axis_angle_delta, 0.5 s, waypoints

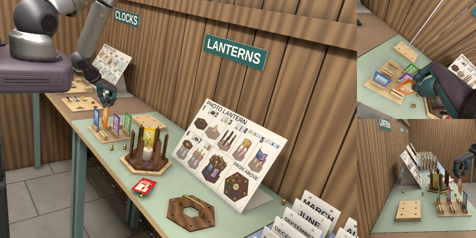R 357 245 171, 6 1 -100, 99 12 6, 0, tips 15 42 124, 23 54 125, 7 54 126, -10 41 62, -19 36 59. Base. Camera -32 -948 646, 51 78 -37, 86 -48 16

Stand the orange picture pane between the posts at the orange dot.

position: 9.7 -13.4 9.0; rotation: -0.77 -0.63 0.04 0.5; gripper: 0.0; thumb: 0.3 2.8 -1.4; index: -0.3 -1.3 -0.6; middle: -0.2 -1.2 -0.6; ring: 0.0 0.0 -0.1; little: 0.1 0.0 0.0
base: 0.0 0.0 0.0
